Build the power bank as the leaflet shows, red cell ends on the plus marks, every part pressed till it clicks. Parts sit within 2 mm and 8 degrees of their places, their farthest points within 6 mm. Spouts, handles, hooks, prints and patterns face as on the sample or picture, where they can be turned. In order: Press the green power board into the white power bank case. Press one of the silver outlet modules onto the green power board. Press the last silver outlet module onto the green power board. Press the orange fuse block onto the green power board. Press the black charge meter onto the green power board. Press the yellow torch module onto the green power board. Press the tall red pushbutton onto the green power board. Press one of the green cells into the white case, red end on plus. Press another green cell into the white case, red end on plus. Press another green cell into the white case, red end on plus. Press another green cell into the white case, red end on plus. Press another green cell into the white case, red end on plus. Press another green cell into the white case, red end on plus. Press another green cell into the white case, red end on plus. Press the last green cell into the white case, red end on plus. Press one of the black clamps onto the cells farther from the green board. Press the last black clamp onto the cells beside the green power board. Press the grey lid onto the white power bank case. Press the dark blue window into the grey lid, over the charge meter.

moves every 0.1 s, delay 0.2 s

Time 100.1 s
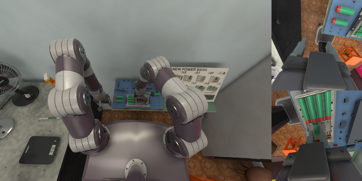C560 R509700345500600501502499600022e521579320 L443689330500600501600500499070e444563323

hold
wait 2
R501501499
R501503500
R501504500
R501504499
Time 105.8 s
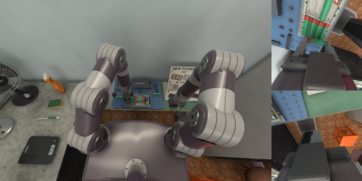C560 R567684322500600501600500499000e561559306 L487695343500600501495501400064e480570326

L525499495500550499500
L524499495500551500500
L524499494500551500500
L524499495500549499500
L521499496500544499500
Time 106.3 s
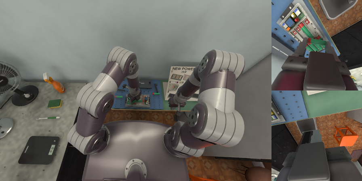C560 R567684322500600501600500499000e561559306 L499695341500600501421501439064e488571323

L518500496500536500500
L511504497500523500500
L505507498500511499500
L501506498500504499500
L499504499500501500500
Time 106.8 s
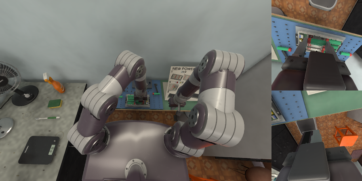C560 R567684322500600501600500499000e561559306 L509696340500600501400500499064e494573320

hold
hold
hold
L499500499
hold
L499501499
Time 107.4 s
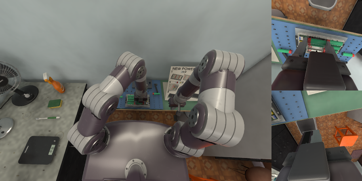C560 R567684322500600501600500499000e561559306 L509698340500600501400500501064e495575321

L499502500
L499503500
L499503499
hold
L499501499500500500510
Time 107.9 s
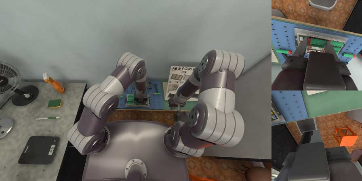C560 R567684322500600501600500499000e561559306 L509699340500600501400500501064e495576321

L499501499500500500505
hold
hold
hold
hold
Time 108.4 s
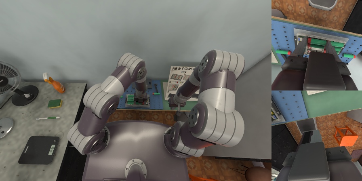C560 R567684322500600501600500499000e561559306 L509700340500600501400500501069e496577321

L499498499
L499496499
L499493499
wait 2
L499499499500500499475
hold
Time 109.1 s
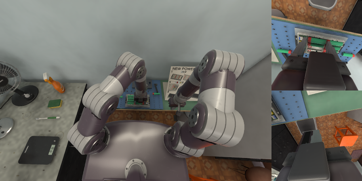C560 R567684322500600501600500499000e561559306 L509698340500600501400500501069e495575321

L499499499500500500500
hold
hold
L500501499
L499503499
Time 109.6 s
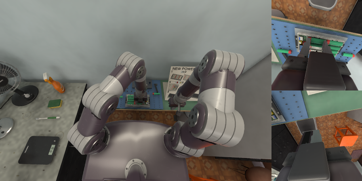C560 R567684322500600501600500499000e561559306 L509698340501600501400501501044e495575321

L499504499
L499504499
L499505499
L499507498
L499507498
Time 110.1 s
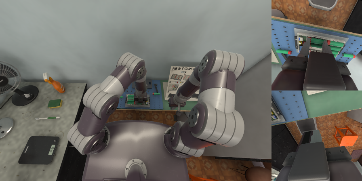C560 R567684322500600501600500499000e561559306 L509700340501600501400501501044e496576321

L499506498
L499506498
hold
hold
L499502498
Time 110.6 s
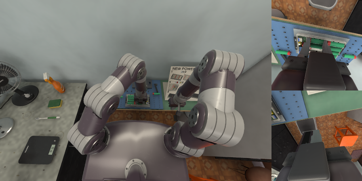C560 R567684323500600501600500499000e561559306 L509701341501600501400501501044e496578322

L499499498
L499497498
L499496499
L498494499
L497493499500499500500
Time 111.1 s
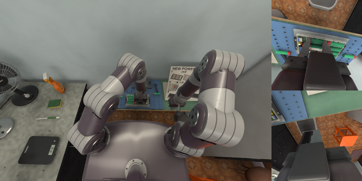C560 R567684322500600501600500499000e561559306 L509700340501600501400501501044e496577321

L493495501500494500500
L487497504500488500483
L475498509500476500500
L464499513500465500500
L456500515500458500500
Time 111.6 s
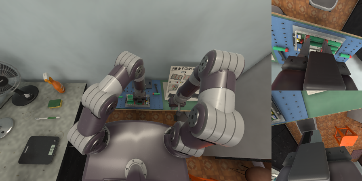C560 R567684322500600501600500499000e561559306 L506698341501600501400501492039e493575322

L452500516500454500500
L451500517500452501500
L452500517500452501500
L454500517501454501500
L458502516501459501500
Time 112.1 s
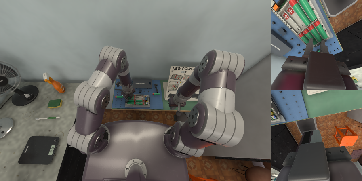C560 R567684322500600501600500499000e561559306 L483698349501600500435501424027e476574330

L469506511500469500500
L480509507500480500500
L489508503500490501500
L496506500
hold
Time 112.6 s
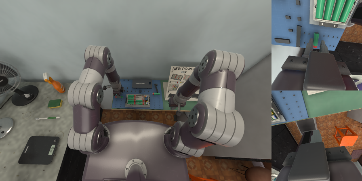C560 R567684322500600501600500499000e562559306 L465701357501600501496501400027e462577335

hold
hold
L500503499
L500506500501499500500
L500508500
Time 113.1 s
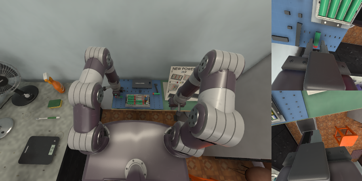C560 R567684322500600501600500499000e561559306 L463703357500600501499501400027e461579335

L500508499
L500506499
L499502499500500500489
L499500499
hold
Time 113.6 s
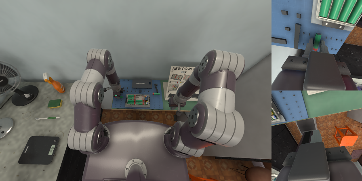C560 R567684322500600501600500499000e561559306 L464707357500600501499501400027e462583337

hold
L500499499500500500491
L500496499
L501491499500498500500
L504482499500491500500
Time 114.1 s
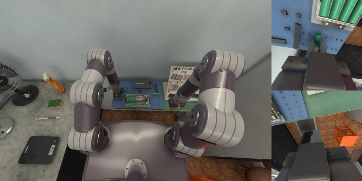C560 R567684322500600501600500499000e561559306 L463707357500600501499501400017e461583337

L509475499500482500500
L516478498500470500500
L521485499500459500500
L524493499499452500500
L525497499500449499500
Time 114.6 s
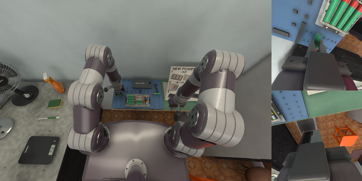C560 R567684322500600501600500499000e562559306 L468698357500600502527502404016e464575333

L525499498500449499500
L525499499500449499500
L525500499500449499500
L525500498500449500500
L525499499500449500500
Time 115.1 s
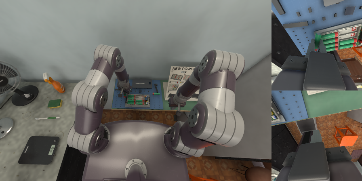C560 R567684322500600501600500499000e561559306 L483696357500600501596500474016e476575331

L525498499500449499500
L525499499501449499500
L525499498501448500500
L525499498500449500500
L524499498500450499500
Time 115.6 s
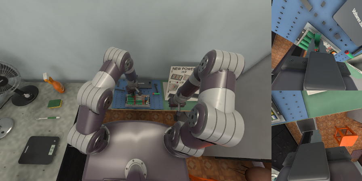C560 R567684322500600501600500499000e561559306 L497696357500600501577500564016e485577328

L521500499501456499500
L517501499501464499500
L511503499500477499500
L505506499500488500500
L501506499500495500500
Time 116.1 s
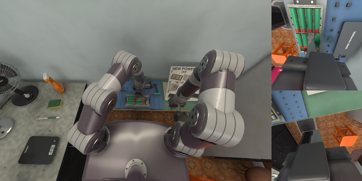C560 R567684322500600501600500499000e561559306 L508697356500600501512499599016e490579326

L499504499
hold
hold
hold
L499500499
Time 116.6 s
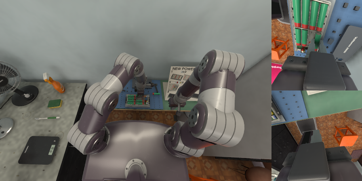C560 R567684322500600501600500499000e561559306 L509699356500600501501499600016e492581327

L499501499
L499502499
L500503499
L500503499
L499503499
L499502499
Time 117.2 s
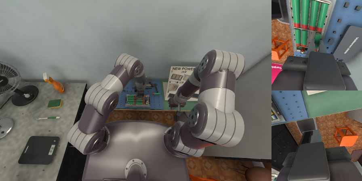C560 R567684322500600501600500499000e561559306 L510701356500600501501499600016e492582327

L499501499500501499510
L499501499500501500506
L499500499500500500500
hold
hold
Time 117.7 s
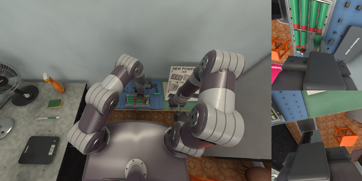C560 R567684322500600501600500499000e561559306 L509702356500600500502499600022e492583328

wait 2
L499496499
L499492499
L499490499
L500491499
hold
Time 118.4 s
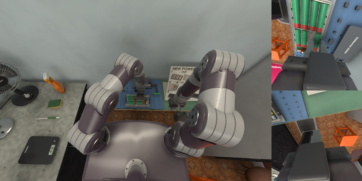C560 R567684322500600501600500499000e561559306 L509700356501600501502499600022e492582327

L499498500
hold
L499499499500500500477
hold
hold
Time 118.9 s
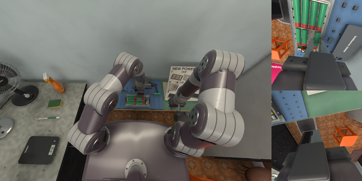C560 R567684322500600501600500499000e561559306 L509698356501600500502500600022e491580327

hold
L499500499
L499502499
L499503499
L499504500
L499505499
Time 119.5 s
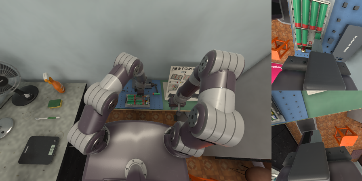C560 R567684322500600501600500499000e561559306 L509699356501600500502500600000e492581327

L499506499
L499508499
L499509499
L499508499
L499506499
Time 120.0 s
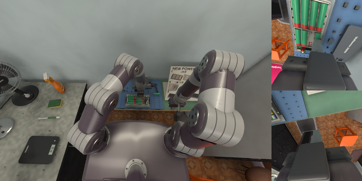C560 R567684323500600501600500499000e561559306 L510700357501600501502499600000e492582328

hold
hold
R498500503500500500540 L499502499
R494499507500500500540 L499499499
R486499515500500500540 L498495499
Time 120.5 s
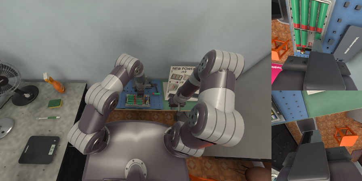C560 R567684323500600501600500499000e561559306 L510701357501600501502499600000e492583328

R479499523500500500539 L496491498500501500500
R474499533 L489481495500506500500
R471500541 L480473492500513500500
R472506547 L467473487500522500500
R475513549 L455479482500530500500
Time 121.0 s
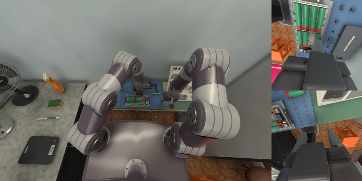C560 R555684338501600500600499499073e552562313 L505693355501600501511499599000e488575325

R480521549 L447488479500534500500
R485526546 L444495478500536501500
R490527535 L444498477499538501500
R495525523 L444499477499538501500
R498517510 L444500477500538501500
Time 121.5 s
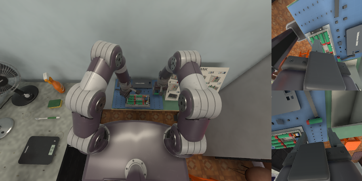C560 R546694361501600500600499499073e547574325 L481688345501600502562498578000e476565323

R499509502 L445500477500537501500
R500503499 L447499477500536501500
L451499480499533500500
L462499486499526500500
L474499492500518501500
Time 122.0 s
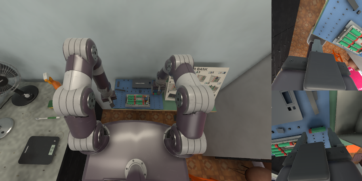C560 R546701365500600501600500499073e546583330 L452688333500600502598499521000e455562324

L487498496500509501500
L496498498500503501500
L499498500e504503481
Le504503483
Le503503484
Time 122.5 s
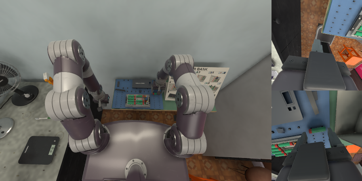C560 R546701365500600501600500499073e547583330 L443688330500600501600500499000e444562321

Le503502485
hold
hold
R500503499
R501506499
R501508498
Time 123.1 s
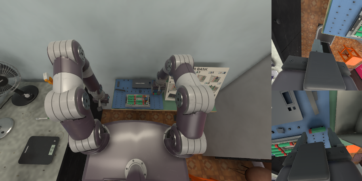C560 R546701365500600501600500499073e547583330 L442688330500600501600500499000e444562320

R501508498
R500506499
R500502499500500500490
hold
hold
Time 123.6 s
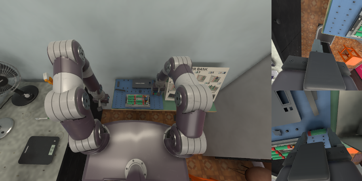C560 R546705365500600501600500499073e547587331 L442688330500600501600500499000e444562320

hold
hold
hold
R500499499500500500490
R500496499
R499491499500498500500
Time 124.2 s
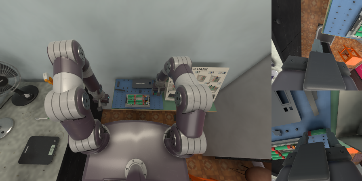C560 R546705365500600501600500499064e547587331 L442688330500600501600500499000e444562320

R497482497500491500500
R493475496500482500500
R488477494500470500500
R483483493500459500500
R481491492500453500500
